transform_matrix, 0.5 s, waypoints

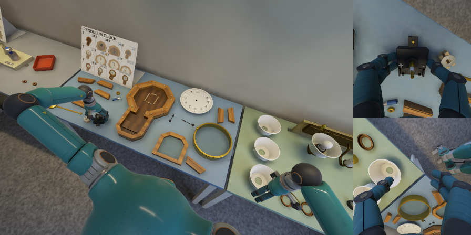R 347 -351 202, 0 0 -100, -81 59 0, 79, tips 0 -49 145, 12 48 147, -12 48 147. L 320 592 23, 0 0 -100, -51 86 0, 60, tips 0 39 145, 12 -39 147, -12 -38 147. Base. Camera 24 -59 907, 52 23 -82, 49 -87 7
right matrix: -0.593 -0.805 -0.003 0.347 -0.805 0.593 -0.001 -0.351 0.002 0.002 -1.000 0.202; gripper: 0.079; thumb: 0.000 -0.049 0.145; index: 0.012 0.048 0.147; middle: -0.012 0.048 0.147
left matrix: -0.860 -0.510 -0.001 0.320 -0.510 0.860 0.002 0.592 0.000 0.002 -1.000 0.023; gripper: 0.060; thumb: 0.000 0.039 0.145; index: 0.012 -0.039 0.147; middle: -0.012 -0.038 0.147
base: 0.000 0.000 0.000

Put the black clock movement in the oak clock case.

right gripper: 0.080; index: 0.012 0.048 0.146; middle: -0.012 0.048 0.146
left matrix: -0.860 -0.510 -0.001 0.320 -0.510 0.860 0.002 0.592 0.000 0.002 -1.000 0.034; gripper: 0.043; thumb: 0.000 0.024 0.143; index: 0.012 -0.028 0.145; middle: -0.012 -0.029 0.145
